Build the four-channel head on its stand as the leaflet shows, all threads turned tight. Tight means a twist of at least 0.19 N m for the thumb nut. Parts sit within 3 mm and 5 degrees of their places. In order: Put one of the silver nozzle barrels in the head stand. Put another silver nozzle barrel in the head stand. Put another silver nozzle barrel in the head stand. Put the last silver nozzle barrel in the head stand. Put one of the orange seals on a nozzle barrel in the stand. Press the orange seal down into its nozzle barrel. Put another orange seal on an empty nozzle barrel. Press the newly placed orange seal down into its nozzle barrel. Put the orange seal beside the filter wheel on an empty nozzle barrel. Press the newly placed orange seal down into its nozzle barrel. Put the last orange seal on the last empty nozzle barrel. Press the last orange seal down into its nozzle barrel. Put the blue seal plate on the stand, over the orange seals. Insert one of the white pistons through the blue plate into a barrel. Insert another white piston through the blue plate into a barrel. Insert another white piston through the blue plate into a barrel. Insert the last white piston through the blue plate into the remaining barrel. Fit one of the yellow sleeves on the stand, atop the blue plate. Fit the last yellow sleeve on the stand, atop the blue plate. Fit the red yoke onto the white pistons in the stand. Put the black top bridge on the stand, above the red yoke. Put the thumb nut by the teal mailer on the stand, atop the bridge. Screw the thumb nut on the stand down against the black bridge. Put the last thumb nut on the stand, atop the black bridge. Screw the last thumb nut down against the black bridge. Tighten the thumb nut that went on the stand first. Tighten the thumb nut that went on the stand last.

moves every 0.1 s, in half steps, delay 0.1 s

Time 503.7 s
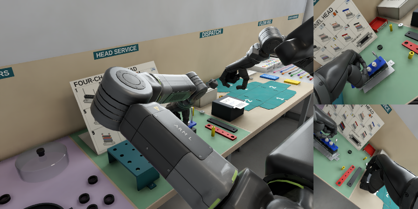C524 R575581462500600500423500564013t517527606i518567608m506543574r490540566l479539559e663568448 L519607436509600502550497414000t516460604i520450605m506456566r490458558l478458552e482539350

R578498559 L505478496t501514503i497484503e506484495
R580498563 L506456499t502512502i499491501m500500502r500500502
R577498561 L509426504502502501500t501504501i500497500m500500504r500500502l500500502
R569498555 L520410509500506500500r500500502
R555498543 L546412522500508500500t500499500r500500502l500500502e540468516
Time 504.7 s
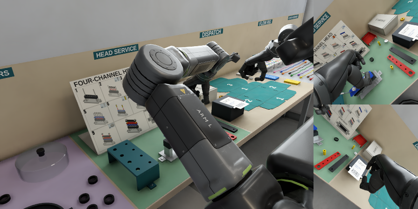C524 R600581483500600500423500564013t517527606i518567608m506543574r490540566l479539559e679573437 L540588447508600502541498409015t518474607i517432608m506457574r490460566l478460559e496531358

R498496496 L568584535503510500500e518596569
Re500500500 L554594528503508500500l501500500e510612563
L536598518503506500500e503616548
L520590509503504500500e496616534
L509572501e493596520
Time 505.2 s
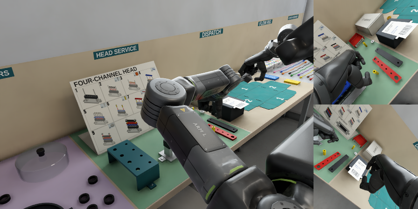C524 R600581483500600500423500564013t517527606i518567608m506543574r490540566l479539559e678572438 L554609455508600502535499406015t518474607i517432608m506457574r490460566l479461559e502553374

L502550497e498562510
L500526497
L500508497
hold
hold
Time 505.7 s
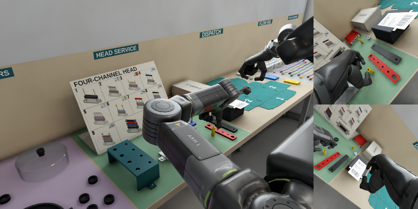C524 R600581483500600500423500564013t517527606i518567608m506543574r490540566l479539559e678572437 L555618455508600503534500406015t518474607i517432608m506457574r490460566l479461559e500567376

L500498497500502500500
hold
hold
L500508497
L501518496
L501526496
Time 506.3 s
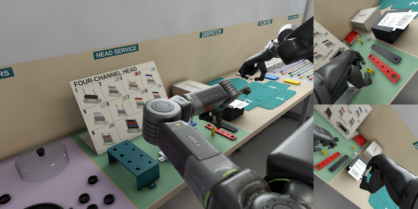C524 R600581483500600500423500564013t517527606i518567608m506543574r490540566l479539559e678572437 L555619455508600503533500406015t518474607i517432608m506457574r490460566l479461559e500567376

L500524497e502524504
L500514497e502520504
hold
hold
hold
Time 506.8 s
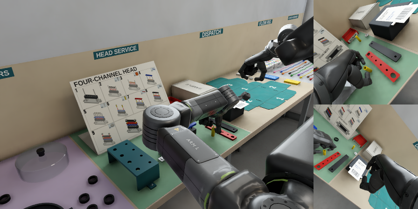C524 R600581483500600500423500564013t517527606i518567608m506543574r490540566l479539559e678572438 L555624455508600503533500406015t518474607i517432608m506457574r490460566l479461559e500571376

L500498497
Lt500497500i500503500
Lt500495500i500505500
hold
Li501505500
Li501505500
Lt500499500i501505500
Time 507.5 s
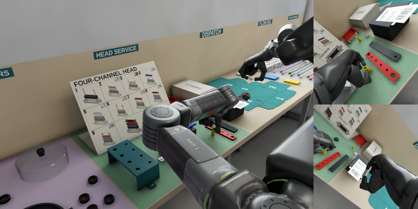C524 R600581483500600500423500564013t517527606i518567608m506543574r490540566l479539559e678572438 L555624455508600503533500406008t518469607i518437608m506457574r490460566l479461559e500571376

Lt500498500i500505500
Lt500497500i500505500
Lt500496500i500505500
Lt500499499i500501499
Lt501497497i501503497m500500497r500500497l500500498
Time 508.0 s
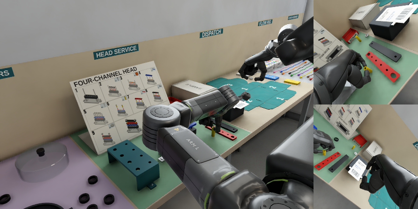C524 R600581483500600500423500564013t517527606i518567608m506543574r490540566l479539559e678572438 L555624455508600503533500406003t518467607i518443609m506457574r490460566l479461559e500571376

Lt501496496i501504496
Lm500500497r500500497l501500497
Lt500495498i501506497m500500497r500500497
Lm500500497r500500497l501499498
Lm500500497r500500497l500500498
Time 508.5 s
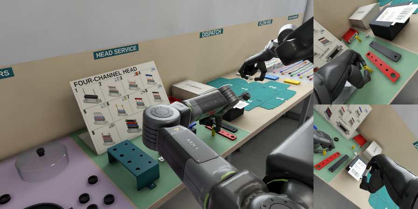C524 R600581483500600500423500564013t517527606i518567608m506543574r490540566l479539559e678572438 L555624455508600503533500406002t518466606i518442607m506457571r490460563l479461557e500571376

hold
Lt500496498m500500497r500499497l500500498
L500486497
L500468497
L496438495500498500500m500500497r500499498l500499498
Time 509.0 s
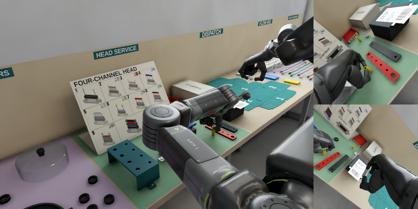C524 R600581483500600500423500564013t517527606i518567608m506543574r490540566l479539559e678572438 L555623455508600503533500406002t518466606i518442608m506457566r490459558l479460553e500571376

L493410493500496500500
L488390489500496500500e500442490
L480384483500496500500m500499499r499499499l500499499e498420482
L469386478500496500500e489416470
L456392469500494500500e480418462
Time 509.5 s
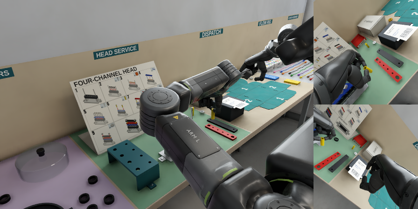C524 R600581483500600500423500564013t517527606i518567608m506543574r490540566l479539559e678572437 L552599453508600503536500407002t518466606i518442608m506456563r490458556l478459551e499559374

R500498497 L444402461500494500500e474434457
L433412453500494500500e461452451
L422428448500492500500e452470447
L412442441500492500500e441480437
L405458436500492500500e441486434
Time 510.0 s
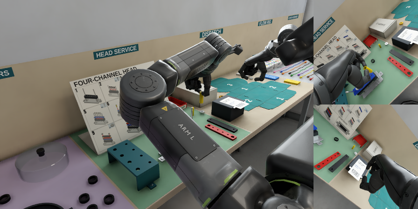C524 R600581483500600500423500564013t517527606i518567608m506543574r490540566l479539559e678572438 L536578443508600504542500409002t518466606i518442608m506456563r490458556l478458551e490544362

L403478432500492500500e436500428
L402492434500490500500e437510426
L404508435498490499500e441518427
L419522445497492500500
L441532462
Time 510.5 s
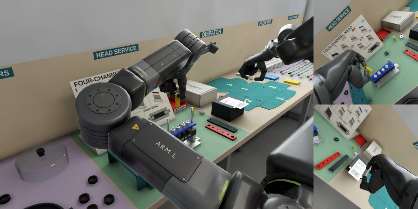C524 R600581483500600500423500564013t517527606i518567607m506543574r490540566l479539559e679572437 L513575427508600505548500413002t518466606i518442608m506456563r490458556l478458551e474544344

L469528478499498502500
L488520489500498500500
L496512495
L500510497
L500508497
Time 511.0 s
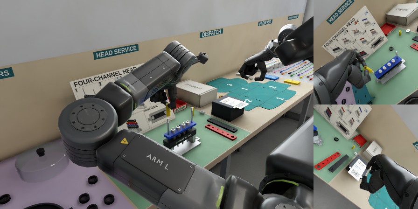C524 R600581483500600500423500564013t517527606i518567608m506543574r490540566l479539559e679572437 L507581424508600504550500413002t518466606i518442608m506456563r490458556l478458551e469549337

hold
hold
hold
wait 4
L500500497503500502500
L498502496507500505500
